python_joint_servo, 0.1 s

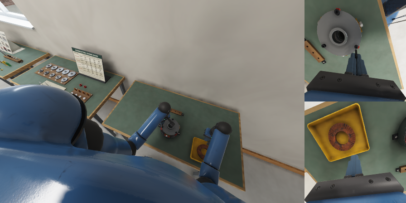R joints 7 3 103 0 -106 0, 449 -258 976, 0 0 -100, 11 99 0, 0. L joints -20 4 107 0 -111 71, 428 90 1003, 0 0 -100, -78 62 0, 6. Torso joints 844. Base. Camera 97 29 1759, 53 23 -82, 40 -92 0
right.servo_j([0.116, 0.053, 1.798, 0.004, -1.852, -0.002])
right.gripper.move(0.000)
left.servo_j([-0.348, 0.062, 1.872, -0.003, -1.934, 1.243])
left.gripper.move(0.006)
torso.move(0.844)
base.move(0.000, 0.000, 0.000)

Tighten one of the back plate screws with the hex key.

right.servo_j([0.116, 0.052, 1.799, 0.004, -1.852, -0.002])
left.servo_j([-0.352, 0.056, 1.869, -0.002, -1.925, 1.309])
left.gripper.move(0.000)
